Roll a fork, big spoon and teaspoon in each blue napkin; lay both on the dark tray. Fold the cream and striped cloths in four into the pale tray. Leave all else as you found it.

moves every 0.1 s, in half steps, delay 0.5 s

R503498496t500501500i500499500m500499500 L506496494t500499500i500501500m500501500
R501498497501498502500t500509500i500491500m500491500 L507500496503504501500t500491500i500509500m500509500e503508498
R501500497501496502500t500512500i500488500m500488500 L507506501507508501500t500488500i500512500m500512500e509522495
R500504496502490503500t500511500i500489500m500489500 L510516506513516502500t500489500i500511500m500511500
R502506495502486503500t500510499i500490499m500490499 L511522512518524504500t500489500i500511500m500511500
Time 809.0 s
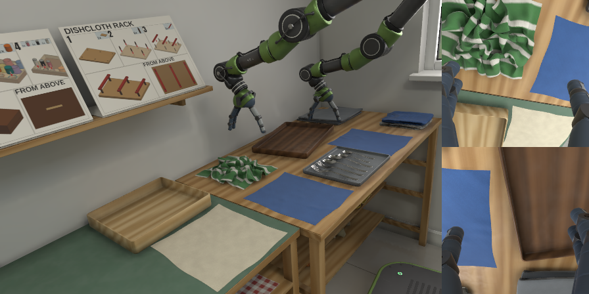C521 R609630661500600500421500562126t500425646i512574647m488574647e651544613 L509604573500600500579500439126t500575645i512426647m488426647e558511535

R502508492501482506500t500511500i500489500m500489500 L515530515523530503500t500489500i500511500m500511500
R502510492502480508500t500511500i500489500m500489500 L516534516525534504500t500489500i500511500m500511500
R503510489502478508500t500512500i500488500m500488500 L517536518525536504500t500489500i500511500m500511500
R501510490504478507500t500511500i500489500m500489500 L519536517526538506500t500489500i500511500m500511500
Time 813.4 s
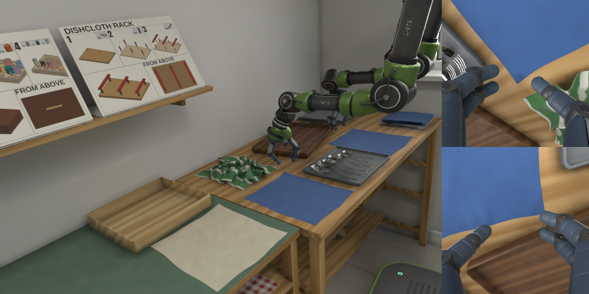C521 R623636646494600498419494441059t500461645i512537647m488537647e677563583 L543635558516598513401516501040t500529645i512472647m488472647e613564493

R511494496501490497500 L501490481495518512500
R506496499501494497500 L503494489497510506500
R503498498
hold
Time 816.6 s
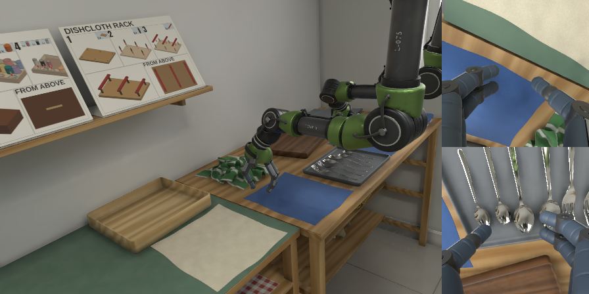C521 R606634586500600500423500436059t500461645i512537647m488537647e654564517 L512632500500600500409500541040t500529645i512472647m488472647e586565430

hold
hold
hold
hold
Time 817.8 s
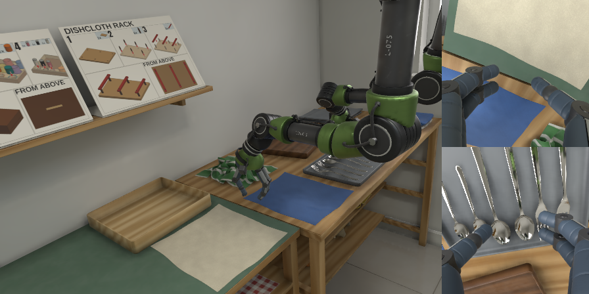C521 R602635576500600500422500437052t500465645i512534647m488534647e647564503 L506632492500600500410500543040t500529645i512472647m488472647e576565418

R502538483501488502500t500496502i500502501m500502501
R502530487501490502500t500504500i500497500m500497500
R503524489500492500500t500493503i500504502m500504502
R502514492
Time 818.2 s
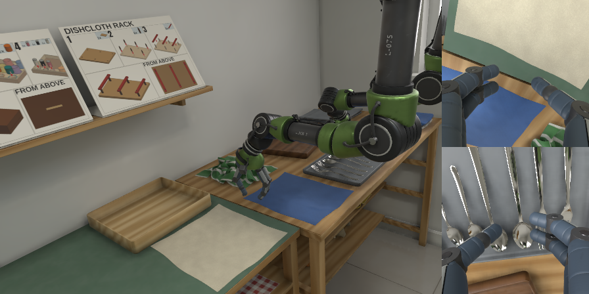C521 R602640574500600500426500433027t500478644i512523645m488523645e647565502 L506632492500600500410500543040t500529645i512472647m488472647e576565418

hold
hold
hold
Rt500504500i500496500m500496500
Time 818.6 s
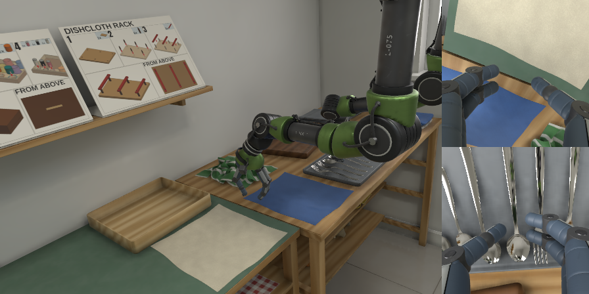C521 R602646572500600500430500429022t500481644i512520645m488520645e648565501 L506632492500600500410500543040t500529645i512472647m488472647e576565418

R502500499t500505500
R502502499t500505500i500496500m500496500
R502506499t500504499
R502508499t500511496i500492498m500492498
R502508499t500503499i500498499m500498499
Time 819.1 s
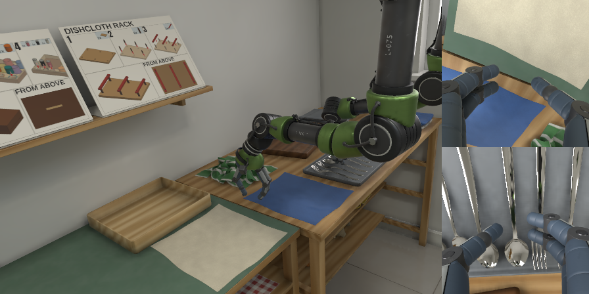C521 R602647571500600500431500428029t500476645i512522646m488522646e649565500 L506632492500600500410500543040t500529645i512472647m488472647e576565418

R500508500t500508497i500494498m500494498
R500508500t500495502i500502501m500502501
R500510500
R502510499
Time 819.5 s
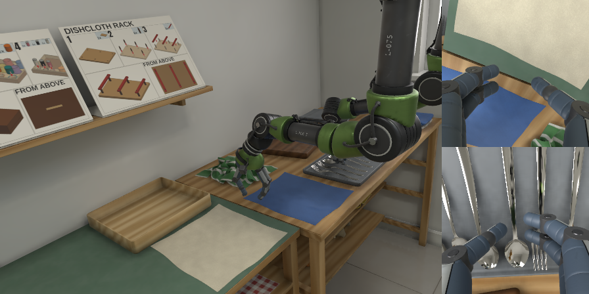C521 R602648571500600500431500428019t500482645i512518646m488518646e649565501 L506632492500600500410500543040t500529645i512472647m488472647e576565418

R503510501i500502501m500502501
R503510501
R502510499
R502510499
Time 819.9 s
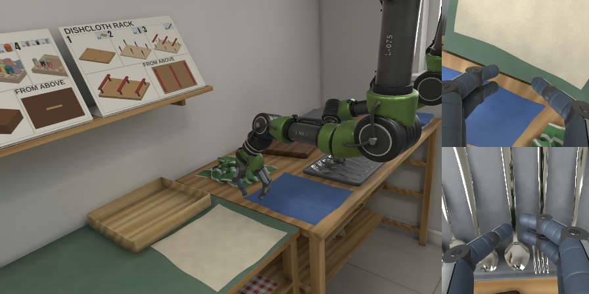C521 R602649571500600500431500428011t500486644i512514645m488514645e648565501 L506632492500600500410500543040t500529645i512472647m488472647e576565418

R502510499
R502510499
R502510499
R502498499
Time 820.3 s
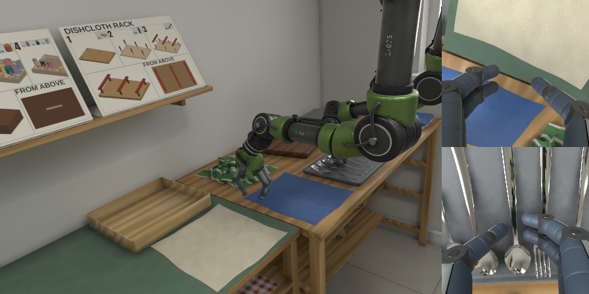C521 R602651571500600500431500428017t500482645i512517647m488517647e648565502 L506632492500600500410500543040t500529645i512472647m488472647e576565418

hold
hold
hold
hold
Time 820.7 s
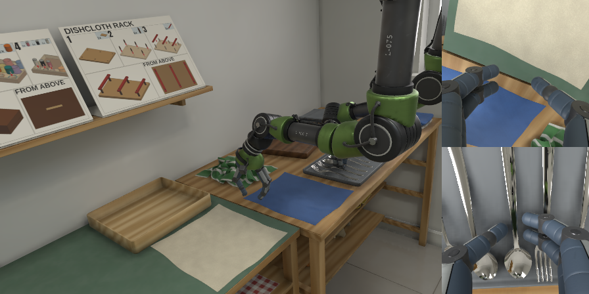C521 R602653572500600500431500428017t500482645i512517646m488517646e647565502 L506632492500600500410500543040t500529645i512472647m488472647e576565418

hold
Rt500501500i500498500m500499500
Rt500504500i500495500m500495500
hold
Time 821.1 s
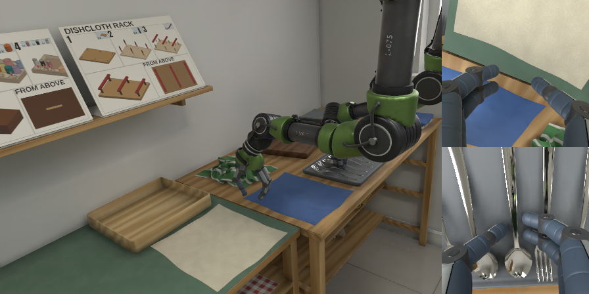C521 R602653572500600500431500428018t500482645i512517647m488517647e647565502 L506632492500600500410500543040t500529645i512472647m488472647e576565418

Rt500504500i500495500m500495500
Rt500504500i500495500m500495500
Rt500504500i500495500m500495500
Rt500504500i500495500m500495500
Rt500504500i500499500m500495500
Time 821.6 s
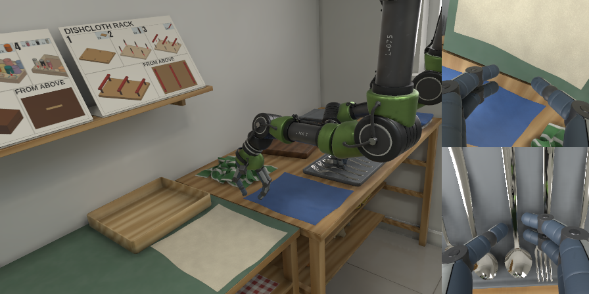C521 R603652572500600500431500428015t500483645i512515647m488516647e647565502 L506632492500600500410500543040t500529645i512472647m488472647e576565418

Rt500501499i500498499m500499499
Rt500506497i500494497m500495497
Rt500511494i500490495m500491495
Rt500513493i500489495m500490495
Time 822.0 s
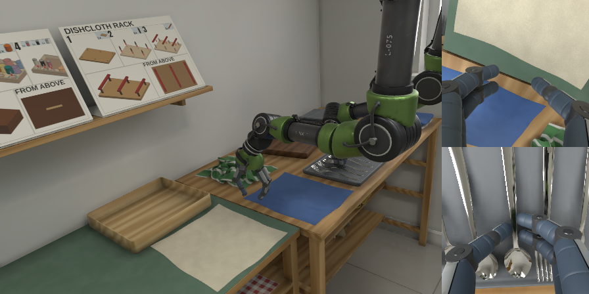C521 R602652572500600500431500428005t500488645i512510647m488510647e647565502 L506632492500600500410500543040t500529645i512472647m488472647e576565418

Rt500510495
Rm500493497
hold
Rt500497504i500502503m500501503
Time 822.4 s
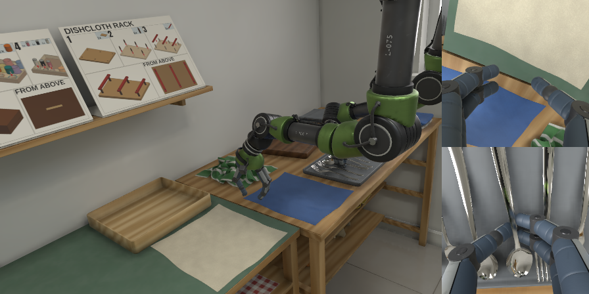C521 R603653572500600500431500428000t500491644i512507646m488506646e647565502 L506632492500600500410500543040t500529645i512472647m488472647e576565418

hold
Rt500499503
Rt500504498i500496498m500496498
Rt500505497i500495497m500495497
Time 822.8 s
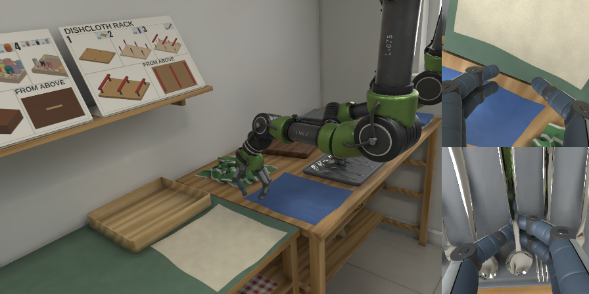C521 R603653572500600500431500428000t500496642i512502644m488503644e647565502 L506632492500600500410500543040t500529645i512472647m488472647e576565418

Rt500500498i500500498m500501498
R502500499503500501500t500492500i500509500m500509500
Rt500488501i500513501m500513501
hold
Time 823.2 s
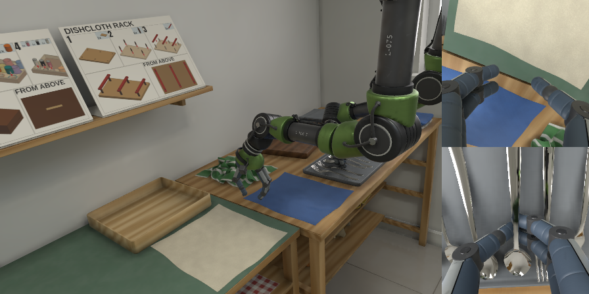C521 R602652572500600500431500428000t500493646i512505647m488504647e647565502 L506632492500600500410500543040t500529645i512472647m488472647e576565418

R500498500500500500500t500494501m500507501
R498496501i500504500
R495496503m500502500
R496494505i500501500
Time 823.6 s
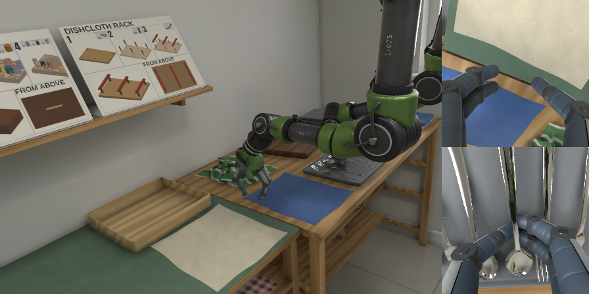C521 R603653572500600500431500428000t500493644i512505645m488505645e647565502 L506632492500600500410500543040t500529645i512472647m488472647e576565418

R496494505
R497494502
R498494501
hold
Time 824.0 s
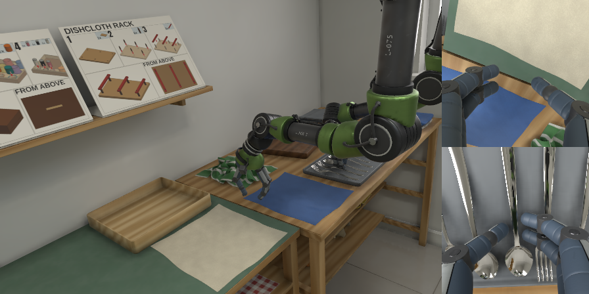C521 R602652572500600501431500428016t500483645i512516646m488516647e647565502 L506632492500600500410500543040t500529645i512472647m488472647e576565418

hold
hold
Rt500501500i500499500m500499500
Rt500505500i500496500m500495500
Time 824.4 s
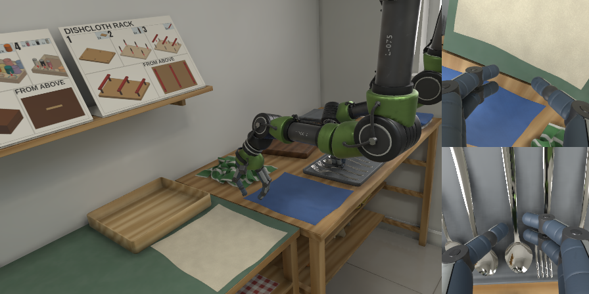C521 R602652573500600500431500428017t500483645i512517646m488517646e646564503 L506632492500600500410500543040t500529645i512472647m488472647e576565418

hold
Rt500505500i500495500m500495500
Rt500505500i500495500m500495500
Rt500505500i500495500m500495500
Rt500505500i500495500m500495500
Rt500502499i500499499m500498499
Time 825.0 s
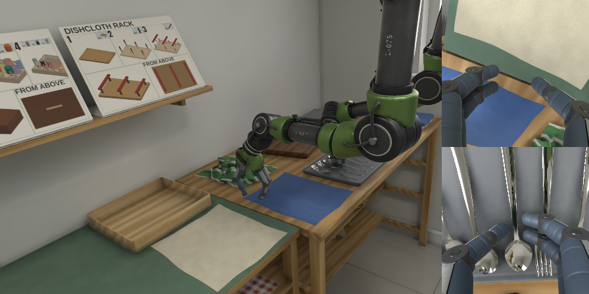C521 R601651573500600501431500428014t500484645i512516646m488515647e646564503 L506632492500600500410500543040t500529645i512472647m488472647e576565418

Rt500507496i500495497m500494497
Rt500513493i500491495m500490495
Rt500516492i500488495m500487494
Rt500514493
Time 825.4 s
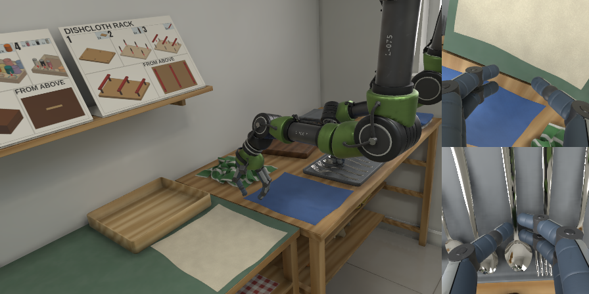C521 R601651573500600501431500428004t500490646i512511647m488510647e646564503 L506632492500600500410500543040t500529645i512472647m488472647e576565418

hold
Rt500508496
hold
hold
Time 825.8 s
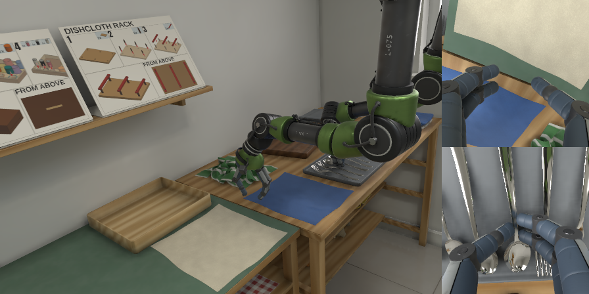C521 R601651573500600500431500428000t500495643i512507645m488507645e646564503 L506632492500600500410500543040t500529645i512472647m488472647e576565418

R502500499t500507496m500493497
R502502499t500500499i500500499m500500499
R502504499t500488503i500509502m500509502
Rt500483503i500514502m500514502
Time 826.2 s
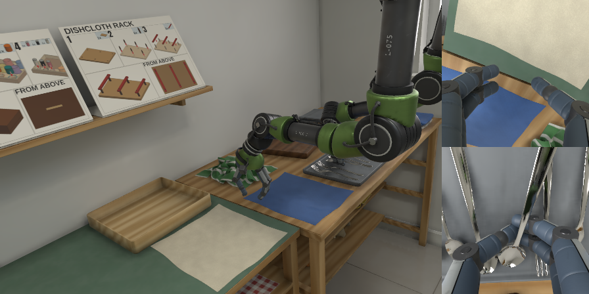C521 R601651573500600501431500428000t500498642i512505644m488504644e646564503 L506632492500600500410500543040t500529645i512472647m488472647e576565418

R500502500t500485503m500513502
Ri500508501
hold
hold
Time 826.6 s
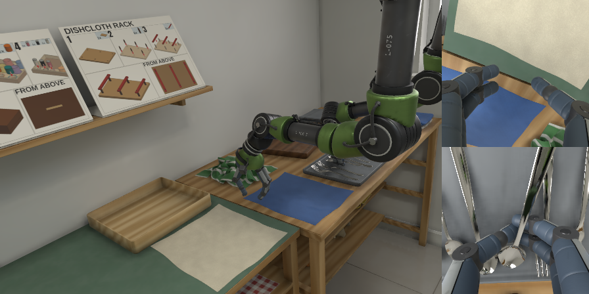C521 R601652573500600500431500428000t500497642i512505644m488505644e646564503 L506632492500600500410500543040t500529645i512472647m488472647e576565418

hold
R501498497498500501500
Rt500499500
hold
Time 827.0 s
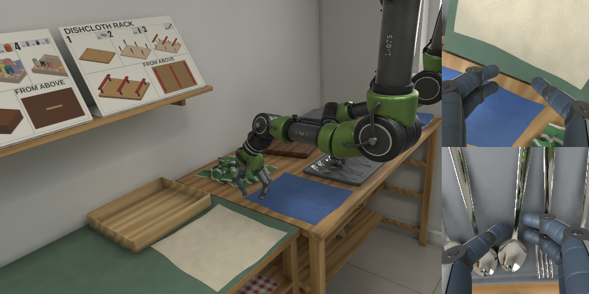C521 R601652573500600500431500428020t500481645i512518646m488518647e646564503 L506632492500600500410500543040t500529645i512472647m488472647e576565418

R502500499500500500500
hold
hold
hold
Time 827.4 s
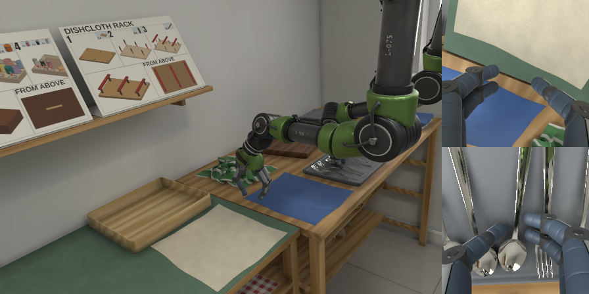C521 R601652573500600500431500428021t500481645i512519646m488519647e646564503 L506632492500600500410500543040t500529645i512472647m488472647e576565418

R503498496503502501500t500501500m500499500
R505498493503506501500t500506498i500496499m500495498
R507496487504512503500t500501500i500499500m500498500
R511496482505516504500t500506498i500495499m500495499
R513498479507518505500t500500501i500499501m500500501
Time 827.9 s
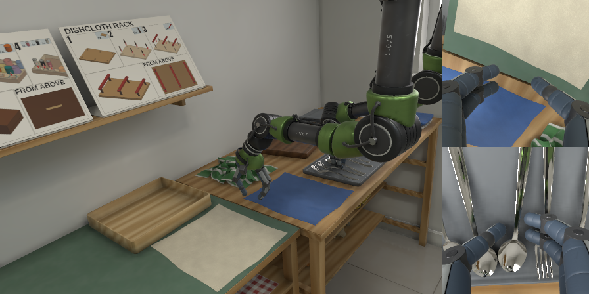C521 R601652573500600500431500428022t500480645i512519646m488519647e646564503 L506632492500600500410500543040t500529645i512472647m488472647e576565418

R517498477508518507500t500503499i500497499m500498499
R515498478511516508500t500498502i500500501m500501501
R516500475512514509500t500499501
R513500479512510509500
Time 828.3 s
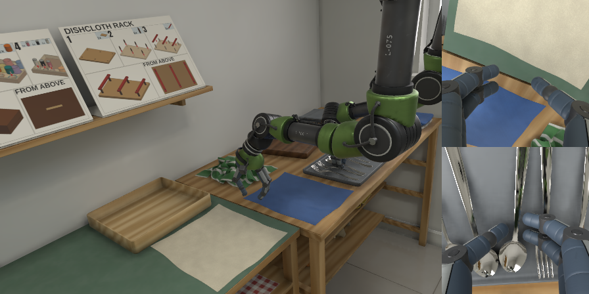C521 R602652572499600501428500430017t500483644i512517646m488516646e647565502 L506632492500600500410500543040t500529645i512472647m488472647e576565418

R513500482508508507500
hold
hold
R502500499501502502500
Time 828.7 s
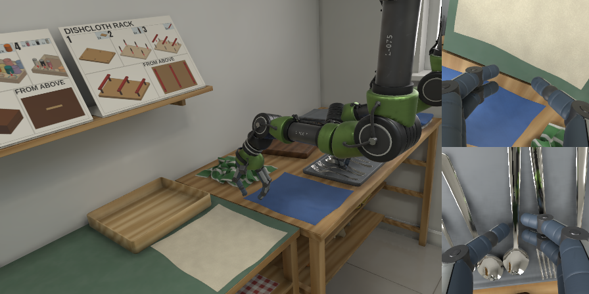C521 R604652569496600506422501438014t500484645i512515646m488515646e650565499 L506632492500600500410500543040t500529645i512472647m488472647e576565418

hold
Ri500501500
hold
hold
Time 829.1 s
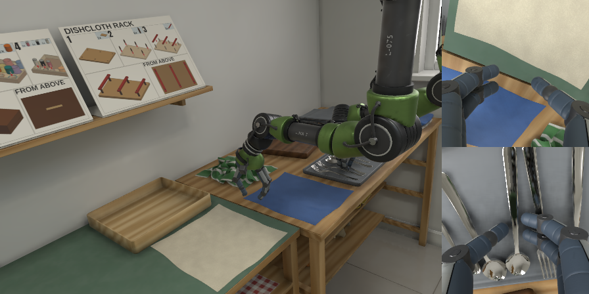C521 R606652566493599511419501441015t500483645i512516647m488516647e654565495 L506632492500600500410500543040t500529645i512472647m488472647e576565418

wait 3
Rt500505500i500495500m500494500
hold
Rt500505500m500494500
Rt500505500i500495500m500494499
R502500499t500501500i500495500m500494500
Rt500502499i500499499m500498499
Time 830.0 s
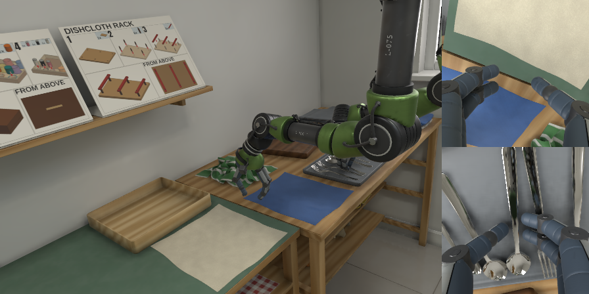C521 R606652566492599511419500442015t500483645i512516646m488516647e655565495 L506632492500600500410500543040t500529645i512472647m488472647e576565418

Rt500505497i500497498m500496498
Rt500507497
Rm500496498
Ri500496499m500495498
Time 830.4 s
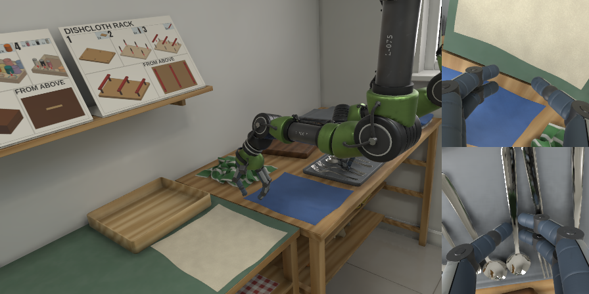C521 R606652566492599511419500442005t500488646i512511647m488510647e655565495 L506632492500600500410500543040t500529645i512472647m488472647e576565418

hold
hold
R502496499
R502492499
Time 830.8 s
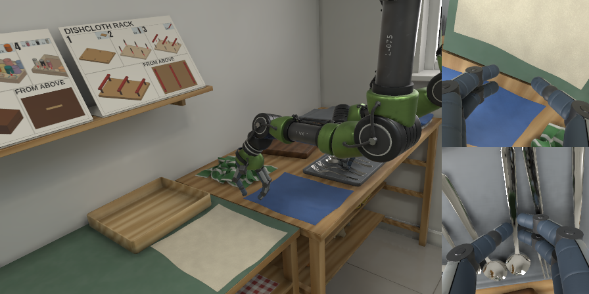C521 R606652566492599511419500442004t500489645i512511646m488509647e655565495 L506632492500600500410500543040t500529645i512472647m488472647e576565418

R502488499
R501482497
R501480497
R501476497
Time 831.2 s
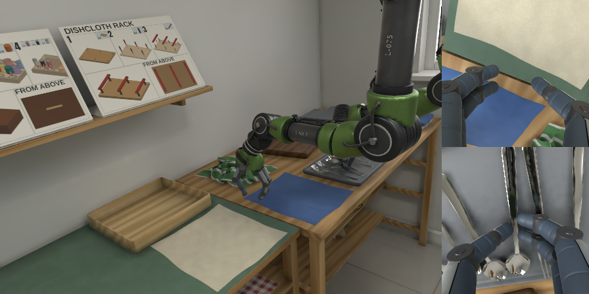C521 R606652566492599511419500442004t500489645i512511646m488509647e655565495 L506632492500600500410500543040t500529645i512472647m488472647e576565418

R502476499
R500474500
R500476500
R500478500
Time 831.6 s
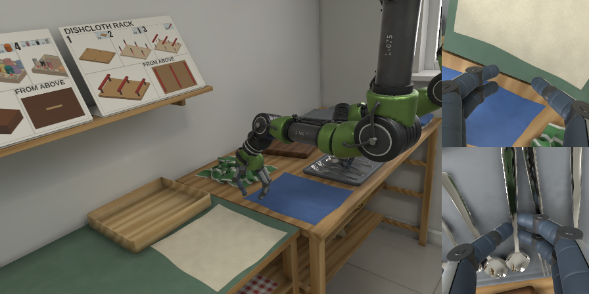C521 R606651566492599511419500442004t500489645i512511646m488509647e655565494 L506632492500600500410500543040t500529645i512472647m488472647e576565418

R502482499
R502486499
R502490499
R501494497
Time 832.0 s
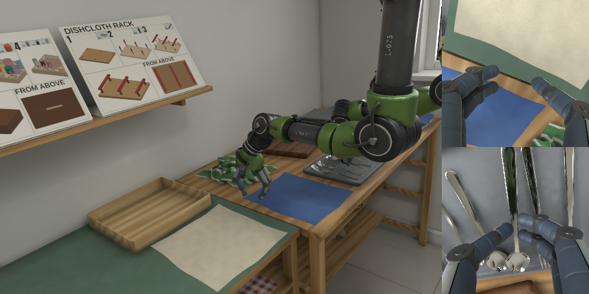C521 R606647566492599511419500442004t500489645i512511646m488509647e656565493 L506632492500600500410500543040t500529645i512472647m488472647e576565418

hold
hold
hold
R494498497500492500500
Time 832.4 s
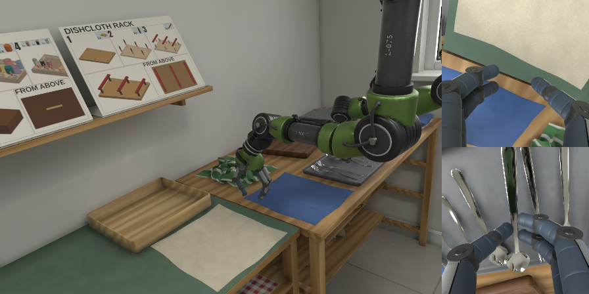C521 R606644566492599511419500442004t500489645i512511646m488509647e657565493 L506632492500600500410500543040t500529645i512472647m488472647e576565418

R486496492501486502500
R474494487501476502500
R466494480501470502500
R457492476501464502500
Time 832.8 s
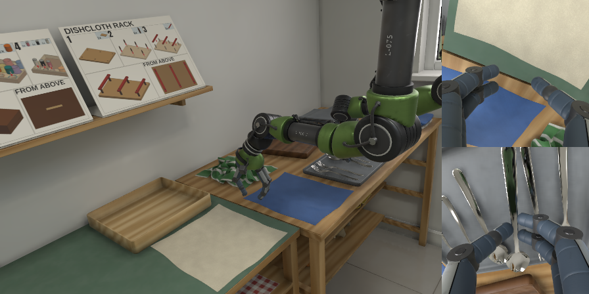C521 R606644566492599511419500442004t500489645i512511646m488509647e657565493 L506632492500600500410500543040t500529645i512472647m488472647e576565418

R453492473501460502500
R450494473501458502500
R449494474501458502500
R449496474502458503500
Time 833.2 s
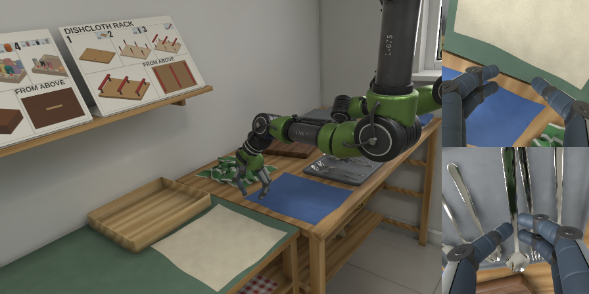C521 R603643565491599511424500435004t500489645i512511646m488509647e657565492 L506632492500600500410500543040t500529645i512472647m488472647e576565418

R446496473502456503500
R448496472502456503500
R446496473501456502500
R446496473499456503500
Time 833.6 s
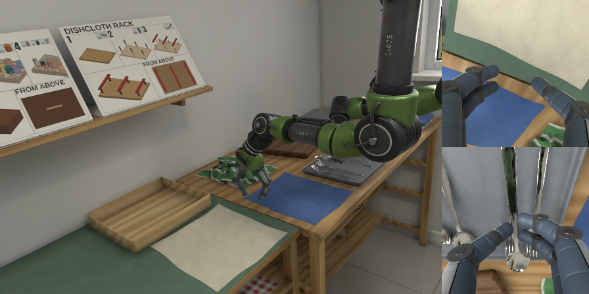C521 R596642561488599509440500420004t500489645i512511646m488509647e658565492 L506632492500600500410500543040t500529645i512472647m488472647e576565418

R446498473499458503500
R446498473499458503500
R443500472500458504500
R440500470502456503500
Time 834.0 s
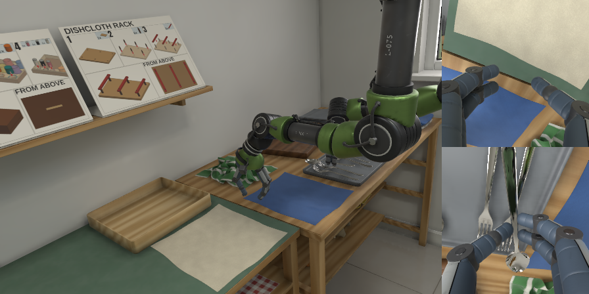C521 R587642557485599507461500408004t500489645i512511646m488509647e659565492 L506632492500600500410500543040t500529645i512472647m488472647e576565418

R437500469499456503500
R434500468499456503500
R433500466499456503500
R433504466499458503500
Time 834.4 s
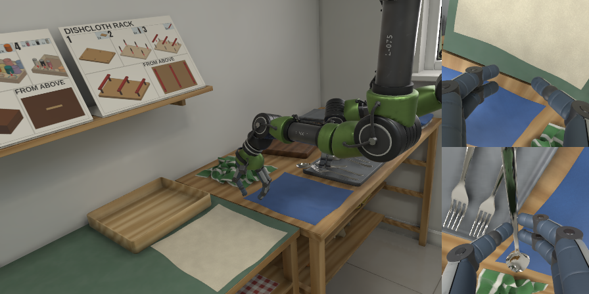C521 R578642552483599503483500401004t500489645i512511646m488509647e658565492 L506632492500600500410500543040t500529645i512472647m488472647e576565418

R431502467499458503500
R434504468499458503500
R437504469499456503500
R440508471499456503500
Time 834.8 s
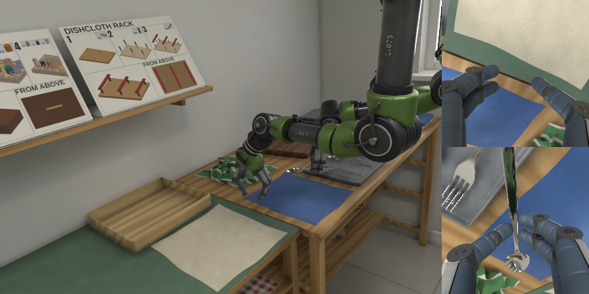C521 R568642547482598498508500400004t500489645i512511646m488509647e655565494 L506632492500600500410500543040t500529645i512472647m488472647e576565418

R444508474499456503500
R451510477499458503500
R458510482499458503500
R467520486499462503500
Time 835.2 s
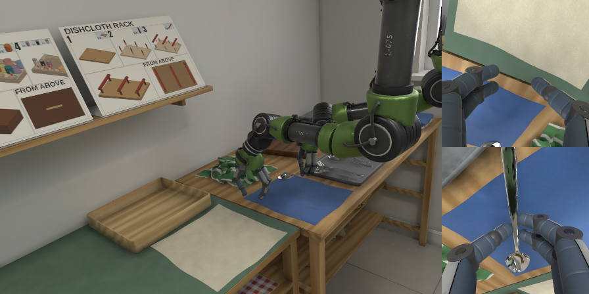C521 R556643542482598494531500405004t500489645i512511646m488509647e650565496 L506632492500600500410500543040t500529645i512472647m488472647e576565418

R475528491499466503500
R483536494501474502500
R489536497501482502500
R496526497
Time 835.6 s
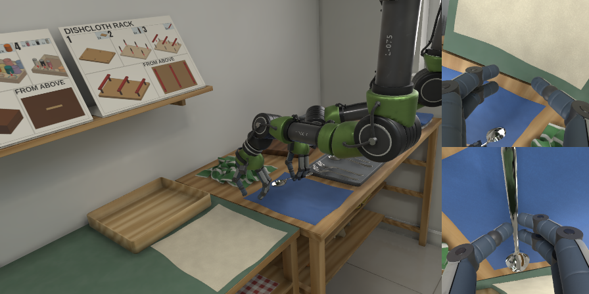C521 R547644538483598489553500415004t500489645i512511646m488509647e644565498 L506632492500600500410500543040t500529645i512472647m488472647e576565418

R499514498500494500500
hold
Rt500504499i500495498
R502498499
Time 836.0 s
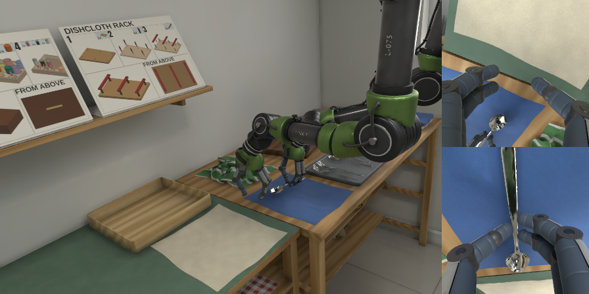C521 R543649536485598486567500426004t500489645i512511646m488509647e639564500 L506632492500600500410500543040t500529645i512472647m488472647e576565418

hold
Rt500503499i500498499m500497499
Rt500500499i500501500m500501500
Rt500499499i500502500m500502500
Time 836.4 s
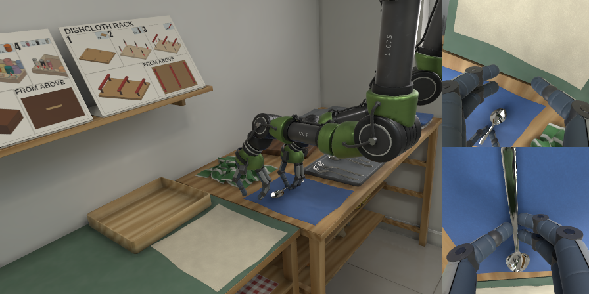C521 R543652536485598486570500429004t500489645i512511646m488509647e637563501 L506632492500600500410500543040t500529645i512472647m488472647e576565418

Rt500497500i500503500m500503500
Rt500496500i500504500m500504500
Rt500496500i500505500m500506499
Rt500497500
